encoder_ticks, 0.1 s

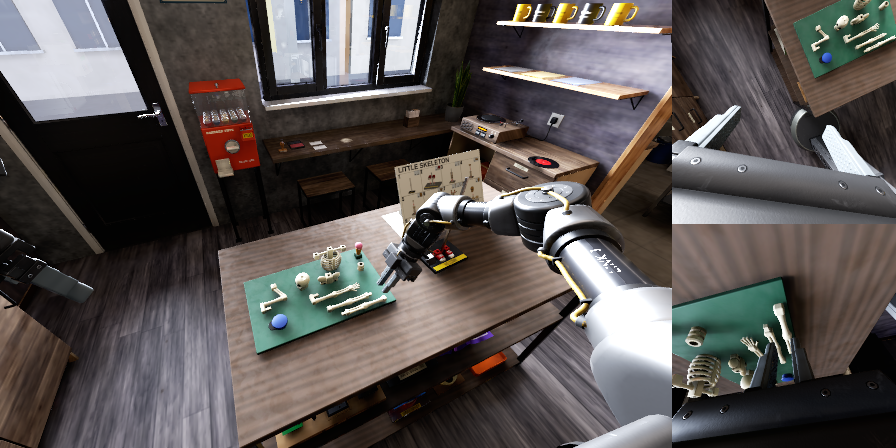R joints 82 38 -115 68 -46 32 -150, 580 -292 86, -6 49 -87, -99 -13 0, 19. L joints 144 49 -121 125 -68 24 136, 457 299 442, 23 -13 -96, -50 -86 0, 110. Torso joints 864. Base. Camera 133 -22 731, 75 -20 -63, -26 -97 0
2985,2481,738,2817,1526,2409,339,19,3691,2600,666,3475,1278,2320,3597,110,864,0,0,2048

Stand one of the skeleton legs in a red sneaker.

2969,2469,741,2809,1536,2408,340,19,3692,2600,667,3477,1279,2320,3599,110,864,0,0,2048
